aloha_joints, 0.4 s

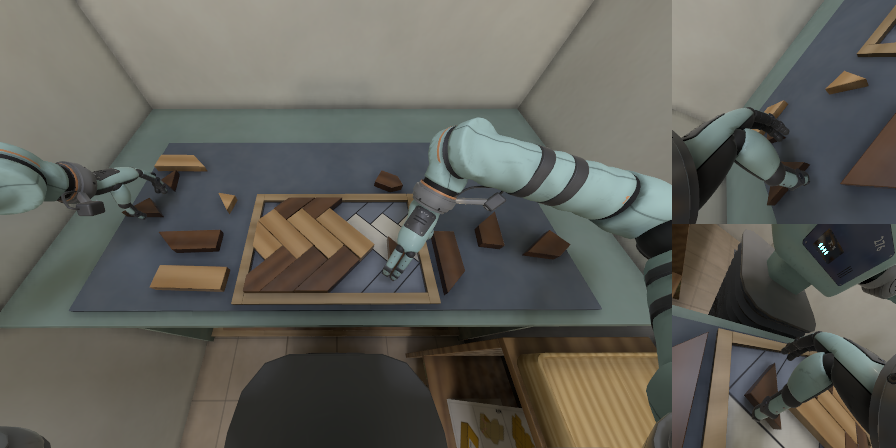R joints 71 61 -54 119 147 -99 -40, 360 -128 59, 0 0 -100, -76 65 0, 77, tips 12 -6 104, 20 84 105, 6 84 105. L joints 35 108 -37 118 88 -39 43, 485 398 67, 2 -1 -100, -99 15 -3, 55, tips 12 -5 105, 20 -73 105, 5 -73 105. Torso joints 169. Base. Head 0 45. Camera 187 1 449, 53 0 -85, 0 -100 0
[0.609, 1.893, -0.642, 2.067, 1.540, -0.675, 0.756, 0.69, 0.012, -0.005, 0.105, 0.020, -0.073, 0.105, 0.005, -0.073, 0.105, 1.235, 1.073, -0.944, 2.075, 2.566, -1.730, -0.696, 0.95, 0.012, -0.006, 0.104, 0.020, 0.084, 0.105, 0.006, 0.084, 0.105, 0.169, 0.000, 0.000, 0.000, -0.001, 0.784]

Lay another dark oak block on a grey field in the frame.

[0.611, 1.852, -0.654, 1.924, 1.597, -0.734, 0.737, 0.69, 0.012, -0.005, 0.105, 0.020, -0.073, 0.105, 0.005, -0.073, 0.105, 1.235, 1.073, -0.944, 2.076, 2.566, -1.730, -0.696, 0.95, 0.013, -0.006, 0.105, 0.020, 0.084, 0.105, 0.006, 0.084, 0.105, 0.169, 0.000, 0.000, 0.000, -0.002, 0.783]
